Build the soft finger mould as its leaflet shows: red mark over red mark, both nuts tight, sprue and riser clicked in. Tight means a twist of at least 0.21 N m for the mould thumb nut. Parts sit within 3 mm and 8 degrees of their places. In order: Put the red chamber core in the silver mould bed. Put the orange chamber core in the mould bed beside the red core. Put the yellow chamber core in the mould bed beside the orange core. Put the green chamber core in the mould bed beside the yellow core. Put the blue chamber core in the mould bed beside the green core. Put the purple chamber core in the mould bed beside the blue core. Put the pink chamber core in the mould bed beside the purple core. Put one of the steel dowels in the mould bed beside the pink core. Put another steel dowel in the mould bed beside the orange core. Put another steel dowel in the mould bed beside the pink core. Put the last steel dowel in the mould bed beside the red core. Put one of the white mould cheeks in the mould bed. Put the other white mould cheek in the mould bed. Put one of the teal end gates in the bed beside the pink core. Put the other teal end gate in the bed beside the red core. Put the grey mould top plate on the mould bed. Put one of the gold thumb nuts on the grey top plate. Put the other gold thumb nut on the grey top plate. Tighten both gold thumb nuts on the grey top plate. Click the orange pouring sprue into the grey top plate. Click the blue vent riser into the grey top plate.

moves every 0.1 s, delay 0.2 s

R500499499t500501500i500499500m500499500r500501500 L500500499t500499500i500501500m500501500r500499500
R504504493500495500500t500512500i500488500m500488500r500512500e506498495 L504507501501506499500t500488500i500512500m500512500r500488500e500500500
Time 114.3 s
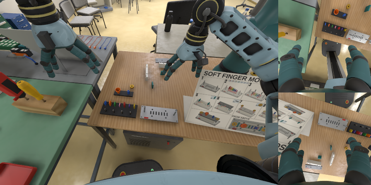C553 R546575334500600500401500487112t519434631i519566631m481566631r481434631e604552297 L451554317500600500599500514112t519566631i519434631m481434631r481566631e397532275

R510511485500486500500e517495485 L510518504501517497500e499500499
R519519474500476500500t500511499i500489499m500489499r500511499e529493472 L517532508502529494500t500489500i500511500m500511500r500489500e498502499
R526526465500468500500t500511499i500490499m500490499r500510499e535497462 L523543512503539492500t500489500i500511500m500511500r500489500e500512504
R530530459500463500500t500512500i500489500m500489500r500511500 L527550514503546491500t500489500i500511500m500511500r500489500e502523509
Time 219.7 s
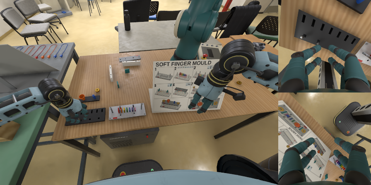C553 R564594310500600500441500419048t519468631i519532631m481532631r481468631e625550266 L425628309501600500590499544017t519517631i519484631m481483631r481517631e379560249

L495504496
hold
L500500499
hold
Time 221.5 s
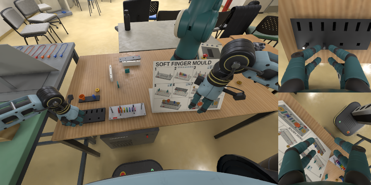C553 R563594310500600500441500419048t519468631i519532631m481532631r481468631e625550266 L420636306500600500599500514017t519517631i519484631m481483631r481517631e378560246

Lt500494500i500505500m500505500r500494500
hold
Lt500494500i500505500m500506500r500494500
Lt500494500i500505500m500506500r500494500
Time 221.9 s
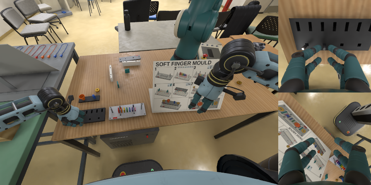C553 R564594310500600500441500419048t519468631i519532631m481532631r481468631e625550266 L420637306500600500599500514012t519514631i519486631m481485631r481515631e378560247

Lt500494500i500505500m500506500r500494500
Lt500500499i500500499m500506500r500494500
Lt500497499i500504499m500502499r500498499
Lt500494497i500509496m500506497r500494497
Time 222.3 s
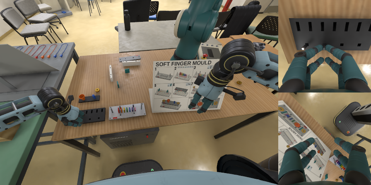C553 R563594310500600500441500419048t519468631i519532631m481532631r481468631e625550266 L420637306500600500599500514005t519509632i519488632m481492631r481508632e378560247

L500500499t500492497i500511496m500507496r500493496
Lr500493496
hold
hold
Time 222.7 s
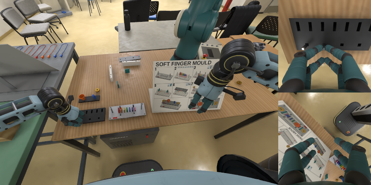C553 R564594310500600500441500419048t519468631i519532631m481532631r481468631e625550266 L420637306500600500599500514003t519508631i519489631m481494631r481506631e378560247

L503490500
L510482500
L527482502
L546489505
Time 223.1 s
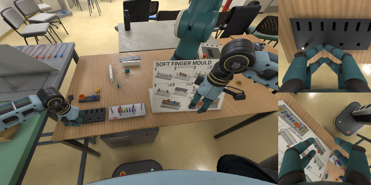C553 R564594310500600500441500419048t519468631i519532631m481532631r481468631e626550266 L421635306500600500599500514003t519508631i519489631m481494630r481506630e378560247

L559496507
L563498507
L564499506
L565499506
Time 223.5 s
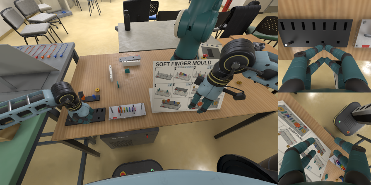C553 R563594310500600500441500419048t519468631i519532631m481532631r481468631e625550266 L437631309499600500599501514003t519508631i519489631m481494630r481506630e381562255

L565499506501500499500
L565499506e541509541
L564498506
L564498506
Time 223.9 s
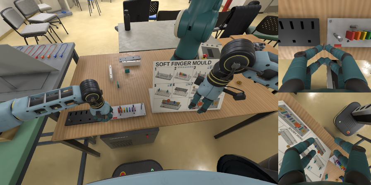C553 R563594310500600500441500419048t519468631i519532631m481532631r481468631e625550266 L460631311499600500599501514003t519508631i519489631m481494630r481506630e393568271

L564499506
L562500506
L550503505
L536505503
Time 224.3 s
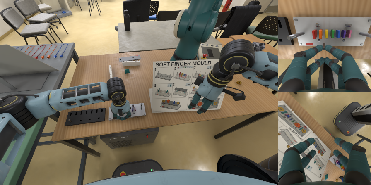C553 R563594309500600500441500419048t519468631i519532631m481532631r481468631e625550266 L483631314499600500599501514003t519508631i519489631m481494630r481506630e410571285

L519505501
L507503500
hold
hold
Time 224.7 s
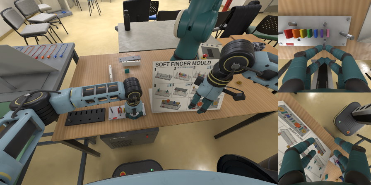C553 R563594309500600500441500419048t519468631i519532631m481532631r481468631e625550266 L496633315499600500599501514003t519508631i519489631m481494630r481506630e423573290

hold
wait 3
L498499499
hold
hold
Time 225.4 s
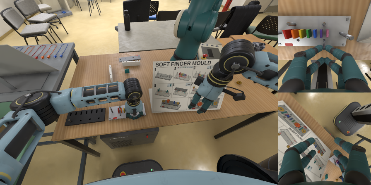C553 R563594310500600500441500419048t519468631i519532631m481532631r481468631e625550266 L496633315500600500599500514003t519508631i519489631m481494630r481506630e424573290

hold
L499500500
L500500502500500501500
L500501503500499503500
L500501505500499504500
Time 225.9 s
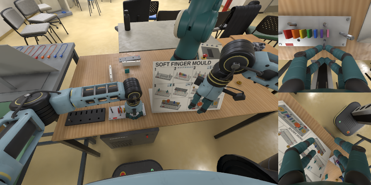C553 R563594310500600500441500419048t519468631i519532631m481532631r481468631e625550266 L496633315500600500599500514003t519508631i519489631m481494630r481506630e423573290

L500501504500500504500
L500502503500500502500
L499502501
L499503500
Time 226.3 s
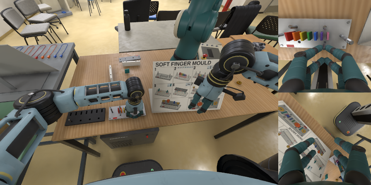C553 R563594309500600500441500419048t519468631i519532631m481532631r481468631e625550266 L496634317496600500599504514003t519508631i519489631m481494630r481506630e426572291

hold
L500502499
L500502499
L499503499
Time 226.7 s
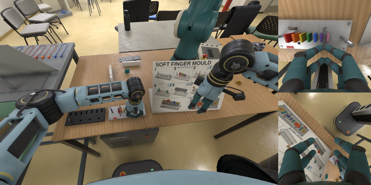C553 R563594309500600500441500419048t519468631i519532631m481532631r481468631e625550266 L496635317495600500599505514003t519508631i519489631m481494630r481506630e427573291

L499503499t500494498i500511495
L499504499
L499505499
hold
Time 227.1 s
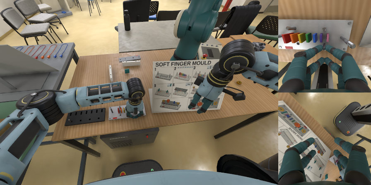C553 R563594309500600500441500419048t519468631i519532631m481532631r481468631e625550266 L496636317495600500599505514003t519508631i519489631m481494630r481506630e427573291

hold
L499500499
hold
hold
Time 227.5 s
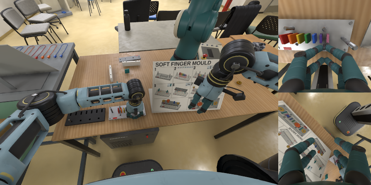C553 R563594309500600500441500419048t519468631i519532631m481532631r481468631e625550266 L496637317495600500599505514003t519508632i519489631m481494630r481506630e427574291

Lt500497499i500505498m500503499r500497499
Lt500501500i500499500m500499500r500499500
Lt500502500i500498500m500498500r500502500
Lt500504500i500496500m500496500r500504500
Lt500510500i500491500m500491500r500510500
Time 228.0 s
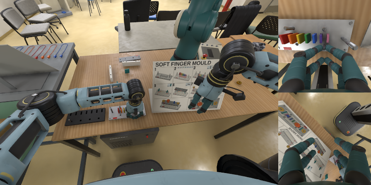C553 R563594310500600500441500419048t519468631i519532631m481532631r481468631e625550266 L496637317495600500599505514006t519509632i519488631m481493631r481507631e427574291

Lt500508499i500493499m500491500
Li500498499r500507500
Lt500501500i500501500
Lr500502500
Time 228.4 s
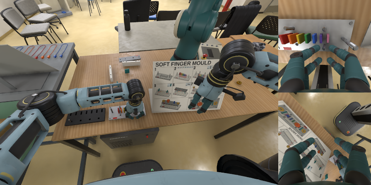C553 R563594309500600500441500419048t519468631i519532631m481532631r481468631e625550266 L496637317495600500599505514021t519518631i519481631m481485631r481515631e427574291

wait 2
L498489499
L493479498t500498499i500501499
L477477496t500495498i500506498m500505498r500495498
L459483493t500499500i500501500m500499500r500501500
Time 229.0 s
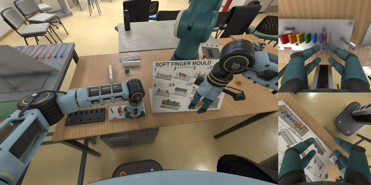C553 R563594309500600500441500419048t519468631i519532631m481532631r481468631e625550266 L496637317495600500599505514020t519518631i519482631m481483631r481518631e427573291

L443491491500500499500t500498499i500504499m500504499r500496499
L435496490t500496499i500506498m500506498r500494498
L433499489499500499500t500501501i500498501m500499501r500501501
L433500489t500502501
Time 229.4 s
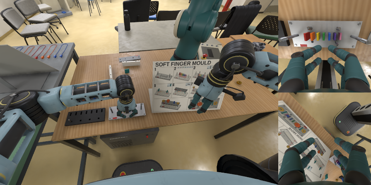C553 R563594309500600500441500419048t519468631i519532631m481532631r481468631e625550266 L484630316496600501599504514015t519516630i519485630m481484630r481516630e414570287

L433500489r500504502
L432500489499500500500
L432500489499500499500
L432500489
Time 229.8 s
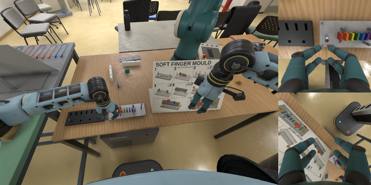C553 R563594310500600500441500419048t519468631i519532631m481532631r481468631e625550266 L460630312497600500599503514016t519516631i519484631m481484631r481516631e395567275

L432500489500500499500
L433500489
L433500489
L436500490500500500500
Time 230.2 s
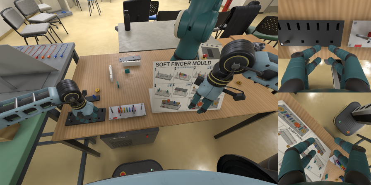C553 R564594310500600500441500419048t519468631i519532631m481532631r481468631e625550266 L436630309499600500599501514017t519516631i519483631m481484631r481517631e382562256

L446503491
L460506493
L478506496
hold
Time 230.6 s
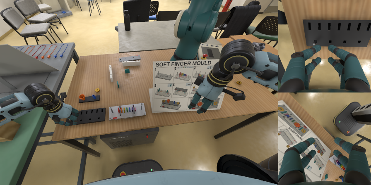C553 R564594310500600500441500419048t519468631i519532631m481532631r481468631e626550266 L413630305500600500599500514017t519516631i519483631m481484631r481517631e376558241

L498500499500500500500
hold
hold
L501505500
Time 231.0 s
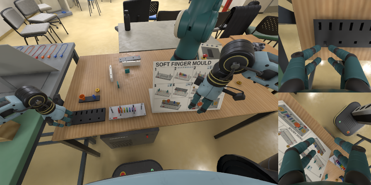C553 R564594310500600500441500419048t519468631i519532631m481532631r481468631e625550266 L408632304500600500599500514017t519516631i519483631m481484631r481517631e376557238

L502511500
L502515500
L501514499
L500509499
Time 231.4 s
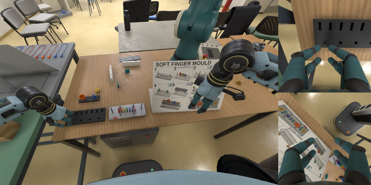C553 R564594310500600500441500419048t519468631i519532631m481532631r481468631e625550266 L408633305500600500599500514017t519516631i519483631m481484631r481517631e376557238

hold
hold
Lt500495500i500505500m500504500r500495500
hold
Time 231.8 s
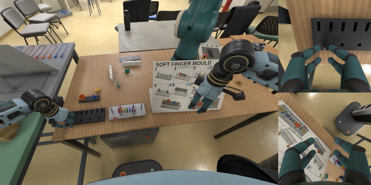C553 R564594310500600500441500419048t519468631i519532631m481532631r481468631e626550266 L408637305500600500599500514017t519516631i519483631m481484631r481517631e376558239

Li500505500m500505500r500495500
Lt500495500i500505500m500505500r500495500
Lt500495500i500505500m500504500r500495500
Lt500499500i500501500m500505500r500495500
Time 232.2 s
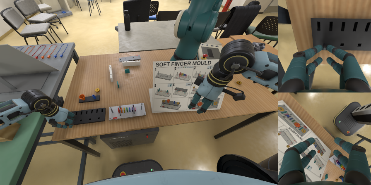C553 R564594310500600500441500419048t519468631i519532631m481532631r481468631e625550266 L408637305500600500599500514008t519512631i519488631m481487631r481512631e376558239

Lt500501500m500505500r500495500
Lm500505500r500496500
Lt500496499i500506498m500502499r500497499
Lt500492497i500510496m500507496r500492496
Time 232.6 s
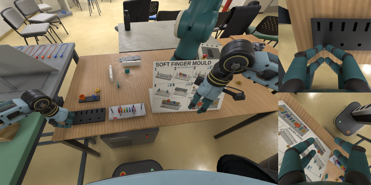C553 R563594310500600500441500419048t519468631i519532631m481532631r481468631e625550266 L408637305500600500599500514006t519511631i519488632m481492631r481507631e376558239

Li500510496
Li500510496
hold
hold
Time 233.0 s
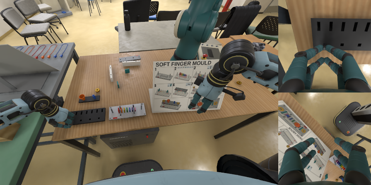C553 R564594310500600500441500419048t519468631i519532631m481532631r481468631e625550266 L408637305500600500599500514003t519509631i519489631m481493631r481506631e376558239

hold
hold
L501499499
L502499500
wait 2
L500500499
hold
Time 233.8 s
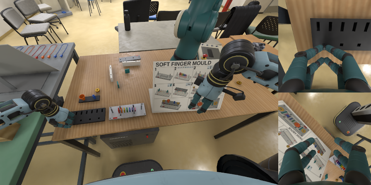C553 R564594310500600500441500419048t519468631i519532631m481532631r481468631e625550266 L408637305500600500599500514003t519509631i519489631m481493630r481505631e376559239

L501498499
L503490499
L507483500
L523484502
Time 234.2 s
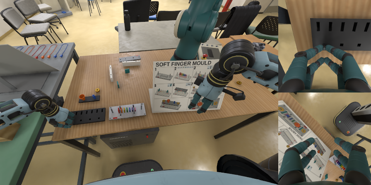C553 R564594310500600500441500419048t519468631i519532631m481532631r481468631e626550266 L408637305500600500599500514003t519509631i519489631m481493630r481505631e376559239

L539489504
L553495505e509508533
L557498506
L559498506
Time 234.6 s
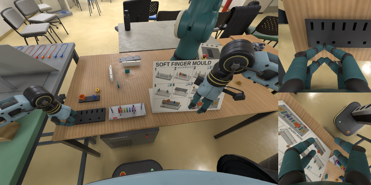C553 R564594310500600500441500419048t519468631i519532631m481532631r481468631e626550266 L415632306500600500599500514003t519509631i519489631m481493630r481505631e377559242

L559498505
L560499505
L560499505
L560499506
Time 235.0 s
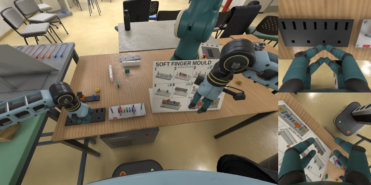C553 R563594310500600500441500419048t519468631i519532631m481532631r481468631e625550266 L436631308500600500599500514003t519509631i519489631m481493630r481505631e382562256

L559499506
L559499505
L556499505e540507535
L545503504
